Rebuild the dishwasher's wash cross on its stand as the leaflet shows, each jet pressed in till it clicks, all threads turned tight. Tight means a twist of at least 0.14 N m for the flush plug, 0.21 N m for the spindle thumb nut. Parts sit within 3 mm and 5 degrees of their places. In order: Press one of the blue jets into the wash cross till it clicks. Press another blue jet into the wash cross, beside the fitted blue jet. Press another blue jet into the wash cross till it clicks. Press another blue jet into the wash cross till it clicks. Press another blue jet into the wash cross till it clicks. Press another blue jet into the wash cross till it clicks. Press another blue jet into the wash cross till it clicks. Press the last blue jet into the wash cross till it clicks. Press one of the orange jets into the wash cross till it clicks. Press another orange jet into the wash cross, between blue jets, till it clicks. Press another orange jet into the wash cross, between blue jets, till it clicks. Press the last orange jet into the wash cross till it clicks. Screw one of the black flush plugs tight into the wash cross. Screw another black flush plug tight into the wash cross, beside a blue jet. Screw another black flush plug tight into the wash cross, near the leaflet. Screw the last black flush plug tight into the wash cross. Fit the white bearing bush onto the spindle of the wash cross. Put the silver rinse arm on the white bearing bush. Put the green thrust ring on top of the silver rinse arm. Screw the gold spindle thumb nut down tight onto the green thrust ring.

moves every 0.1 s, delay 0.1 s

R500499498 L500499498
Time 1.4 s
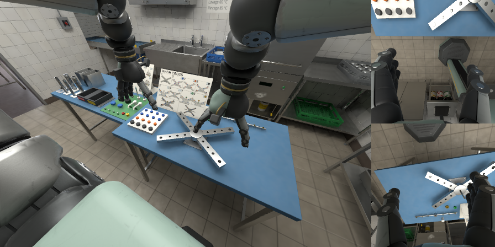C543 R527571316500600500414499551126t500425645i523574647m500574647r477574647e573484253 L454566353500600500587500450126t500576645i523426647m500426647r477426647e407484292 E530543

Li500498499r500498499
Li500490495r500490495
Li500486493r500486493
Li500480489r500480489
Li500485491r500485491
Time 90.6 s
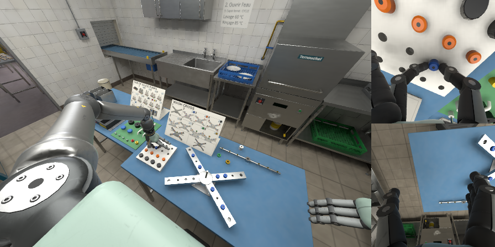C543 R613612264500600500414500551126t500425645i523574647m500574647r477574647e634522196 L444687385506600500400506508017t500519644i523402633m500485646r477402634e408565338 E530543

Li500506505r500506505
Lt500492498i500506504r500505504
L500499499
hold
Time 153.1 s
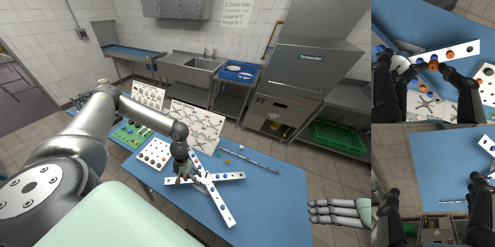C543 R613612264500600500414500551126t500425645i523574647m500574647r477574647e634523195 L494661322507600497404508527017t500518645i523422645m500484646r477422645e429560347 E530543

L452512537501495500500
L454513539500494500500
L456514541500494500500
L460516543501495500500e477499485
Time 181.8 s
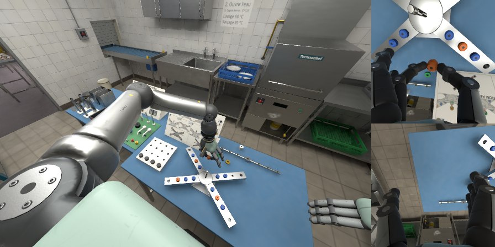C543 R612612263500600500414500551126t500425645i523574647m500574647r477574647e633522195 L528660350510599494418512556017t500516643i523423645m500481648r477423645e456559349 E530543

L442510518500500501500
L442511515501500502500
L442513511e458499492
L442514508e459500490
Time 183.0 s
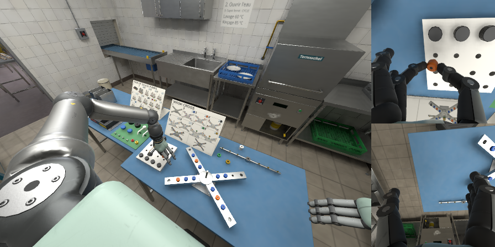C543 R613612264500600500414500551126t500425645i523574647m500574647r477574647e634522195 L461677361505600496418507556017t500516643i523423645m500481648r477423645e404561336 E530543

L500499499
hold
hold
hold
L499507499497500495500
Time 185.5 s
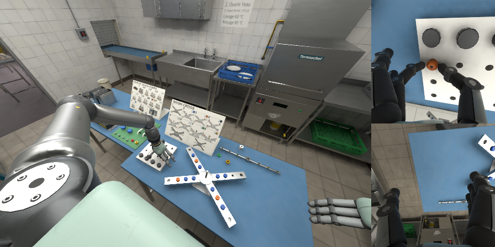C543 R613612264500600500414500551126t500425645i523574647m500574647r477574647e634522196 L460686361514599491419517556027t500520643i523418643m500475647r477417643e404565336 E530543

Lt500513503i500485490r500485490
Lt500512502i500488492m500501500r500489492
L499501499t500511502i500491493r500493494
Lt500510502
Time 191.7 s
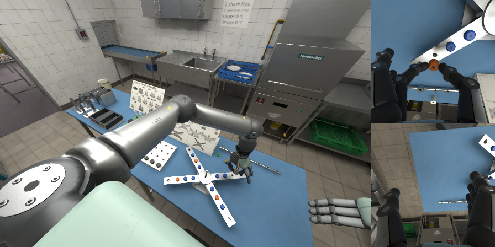C543 R612611264500600500414500551126t500425645i523574647m500574647r477574647e632522196 L566663330505600496418506556017t500519645i523423645m500485646r477420645e494565337 E530543

L498499500
hold
hold
hold
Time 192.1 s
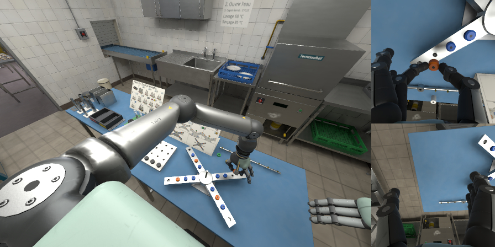C543 R612611264500600500414500551126t500425645i523574647m500574647r477574647e633522195 L567663330505600496418507556017t500519645i523423645m500485646r477420645e495565337 E530543

L498499500
hold
hold
L498499500
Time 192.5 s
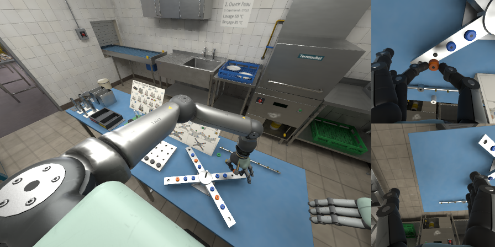C543 R612611264500600500414500551126t500425645i523574647m500574647r477574647e633522195 L567663330505600496418507556017t500519645i523423645m500485646r477420645e494565337 E530543

hold
L498504500
L498513500e504505496
L497518499500500499500
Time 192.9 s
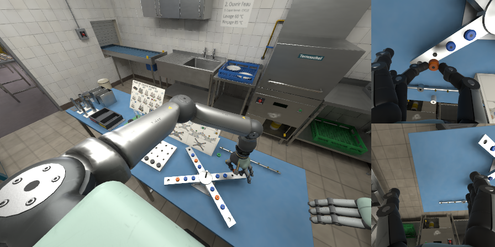C543 R612611264500600500414500551126t500425645i523574647m500574647r477574647e633522196 L567665330505600496418507556017t500519645i523423645m500485646r477420645e495566337 E530543

L498516499
L498513500
L499510499
L498507499
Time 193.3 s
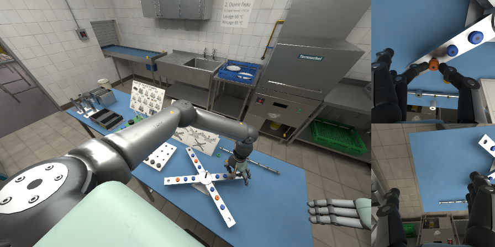C543 R612612264500600500414500551126t500425645i523574647m500574647r477574647e633522196 L566673330506600496418507556017t500519645i523423645m500485646r477420645e495570336 E530543

hold
L498501500
hold
hold
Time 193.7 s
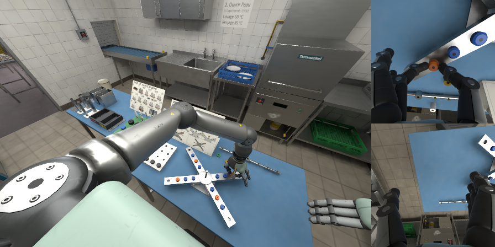C543 R612612264500600500414500551126t500425645i523574647m500574647r477574647e633522196 L567674330506600496418507556016t500519644i523423645m500484646r477420645e495570336 E530543

L497503500t500484493i500497498m500524489r500498498
L497505499501500501500t500474487i500496498m500537478r500497498
L497507499t500472485i500498499m500540474r500499499
L497508500m500541474r500502501
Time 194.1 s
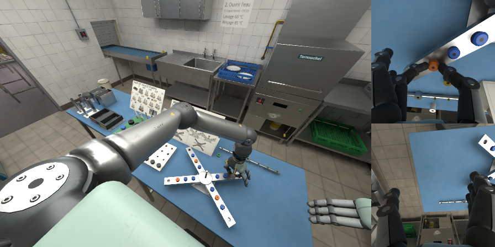C543 R612612264500600500414500551126t500425645i523574647m500574647r477574647e633522196 L567675330506600496418507556015t500517644i523421644m500485646r477419644e495571335 E530543

L497509500i500502501r500504502
L497509500t500474487
L497509500i500502501
hold
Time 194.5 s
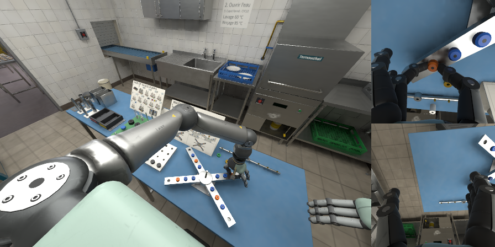C543 R612612264500600500414500551126t500425645i523574647m500574647r477574647e633522196 L567676330506600497418506556014t500516643i523421644m500484646r477421645e496572335 E530543

hold
L497504500t500487495m500523490
L497501500t500499500i500499500m500501500
L497498500t500501500m500500501
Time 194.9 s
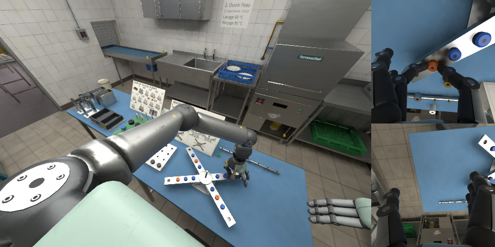C543 R613612264500600500414500551126t500425645i523574647m500574647r477574647e633522197 L567676331505600497418506556015t500516643i523422645m500484646r477422645e497572335 E530543

L497495499m500501500
L498491499
L499489499i500477485m500509497r500476484
L499492499t500488496i500482488m500525489r500481488
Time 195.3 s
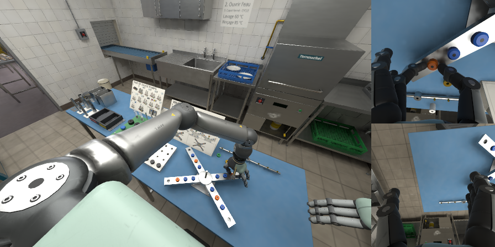C543 R612612264500600500414500551126t500425645i523574647m500574647r477574647e633522195 L566675330505600497418506556018t500517643i523421645m500482647r477422645e495571335 E530543

L499496499499500499500t500478490i500492495m500537478r500491494
L499499500t500505503i500492493m500495503r500491493
L499502500t500505504m500488507
L499504499t500502502i500494495m500496503r500494495
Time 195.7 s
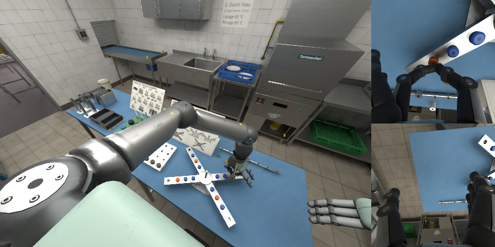C543 R612612264500600500414500551126t500425645i523574647m500574647r477574647e633522196 L566673330506600496418507556000t500512642i523404635m500498641r477404634e495570336 E530543

L499506499t500500501i500497497m500494502r500498498
Lm500493503
Lt500500501m500491504
Li500499500m500490505
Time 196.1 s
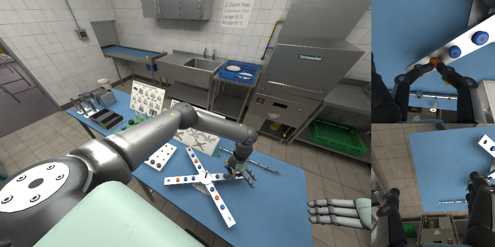C543 R612612264500600500414500551126t500425645i523574647m500574647r477574647e633522196 L567674330506600496418507556004t500515644i523398629m500493643r477398629e495571336 E530543

Lm500489505
Lt500503500m500485505
L497499499t500507500m500480505
L498493499t500503501m500482506
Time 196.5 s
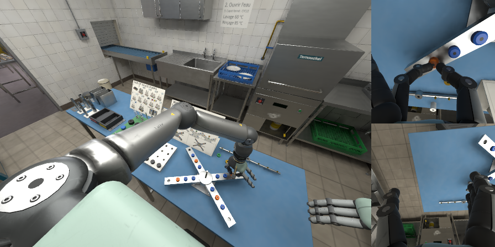C543 R612612264500600500414500551126t500425645i523574647m500574647r477574647e633522196 L567674330506600496418507556006t500515645i523397629m500492644r477397629e496571336 E530543

L499482499t500504500m500487503
L495472501t500505500m500498499
L479474507500497500500t500508500m500499498e480483514
L462483514500493500500t500508500m500498498e467488519
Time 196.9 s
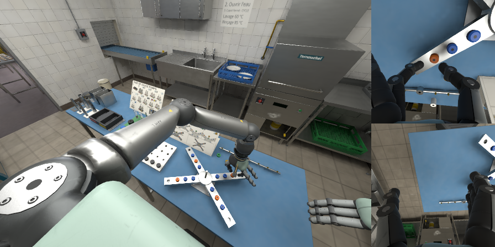C543 R612612264500600500414500551126t500425645i523574647m500574647r477574647e633522195 L566667330506600496418507556028t500520645i523397629m500474649r477397629e493567337 E530543

L451494520500491500500t500506500m500498499e456495520
L448502522500491499500
L446507522499491500500
L446506521499490500500
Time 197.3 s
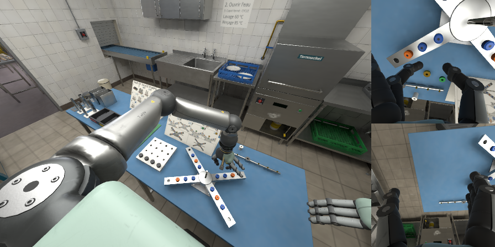C543 R612612264500600500414500551126t500425645i523574647m500574647r477574647e633522196 L547663338507600497412508546037t500528645i523397629m500473647r477397629e474564346 E530543

L446506519500490500500
L445507516500490500500e448501503
L443507514500490500500e449499500
L442507512500490500500e449498497
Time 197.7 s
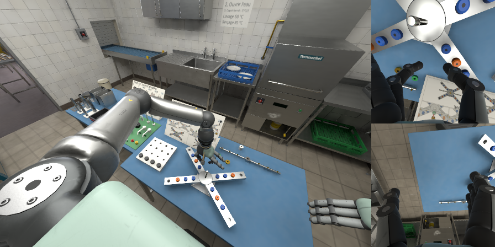C543 R612612263500600500414500551126t500425645i523574647m500574647r477574647e633523195 L524666346508600498406508532038t500528645i523397629m500473647r477397629e450565349 E530543

L442507510500490500500
L442506507500490500500
L442506504500491500500
L443507502500491499500
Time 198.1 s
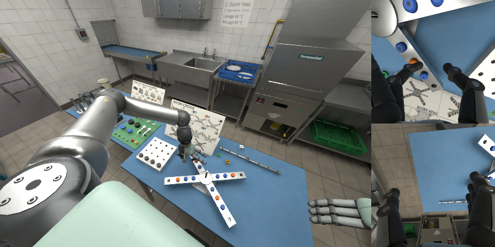C543 R613612264500600500414500551126t500425645i523574647m500574647r477574647e634522195 L499669350508600499402508517038t500528645i523397629m500473647r477397629e427564346 E530543

L443507499500490500500
L443506498500490500500e456493477
L444506497500491500500
L448506498500491499500
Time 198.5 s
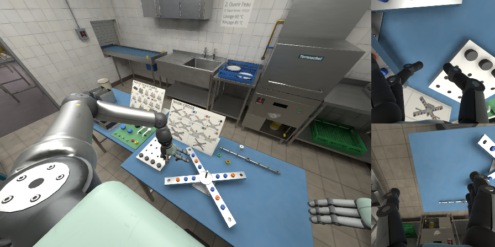C543 R613612264500600500414500551126t500425645i523574647m500574647r477574647e634522195 L474672351509600500400509502038t500528645i523397629m500473647r477397629e405563336 E530543

L458505498500493500500
L469503498500495500500
L484501498500497500500
L495500499
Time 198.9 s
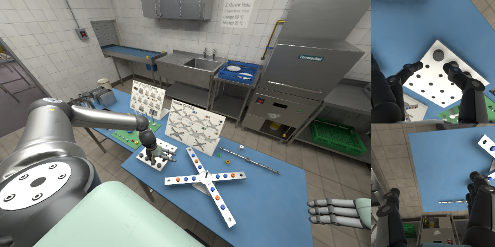C543 R613612264500600500414500551126t500425645i523574647m500574647r477574647e634523196 L456675350510600501401510492038t500528645i523397629m500473647r477397629e392562326 E530543

hold
hold
hold
hold
